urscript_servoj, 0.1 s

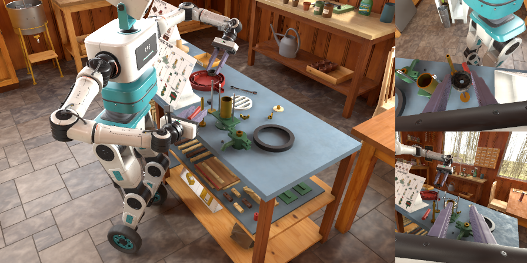R joints 65 81 -75 99 -10 62 -96, 443 -219 338, 16 98 -14, 99 -16 0, 40. L joints 99 78 -103 97 -44 90 -96, 352 300 250, -27 -64 -71, -92 39 1, 46. Torso joints 385. Base. Camera 785 -1251 1037, -26 77 -59, 95 31 -1
servoj([1.1357, 1.4096, -1.3151, 1.7268, -0.1696, 1.0780, -1.6833]) # right
rq_move(176) # right
servoj([1.7324, 1.3658, -1.8025, 1.6894, -0.7755, 1.5739, -1.6757]) # left
rq_move(163) # left
set_torso([0.385])
set_base([0.000, 0.000, 0.0000])

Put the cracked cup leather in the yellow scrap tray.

servoj([1.7781, 1.3903, -1.7879, 1.6759, -0.8213, 1.6706, -1.4794]) # left
rq_move(182) # left
set_base([0.000, 0.000, 0.0001])
